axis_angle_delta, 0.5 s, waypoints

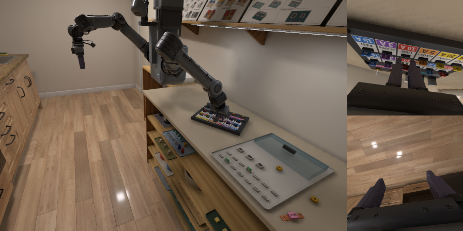R 566 -113 279, 0 0 -100, 0 100 0, 94. L -166 497 65, -51 -32 -80, 53 -85 0, 18. Base. Camera 510 1234 572, -38 -79 -47, -91 41 5

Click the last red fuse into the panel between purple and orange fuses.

right position: 0.0 0.0 0.0
left position: 0.0 0.1 -0.8; rotation: 0.72 0.67 -0.17 0.2; gripper: 0.0
base: 0.0 0.0 0.0
